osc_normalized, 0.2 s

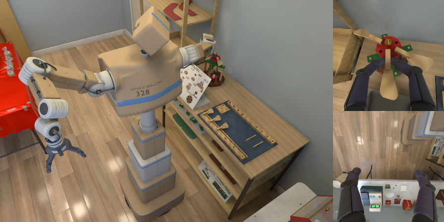R 286 -520 525, 0 0 -100, 0 100 0, 126, tips 0 -74 146, 0 74 147. L -342 800 282, -15 62 -77, 98 20 -3, 7, tips 0 11 146, 0 -12 146. Base. Camera 968 -446 1417, -59 36 -72, 51 86 2

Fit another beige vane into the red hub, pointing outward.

[0.000, 0.000, 0.000, 0.000, 0.000, 0.000, -1.00, 0.000, 0.000, 0.000, 0.000, 0.000, 0.000, -0.001, 0.000, -0.011, 0.000, 0.000, 0.000, 1.00, 0.000, 0.000, 0.000, 0.000, 0.000, 0.000, 0.000, 0.000, 0.000]
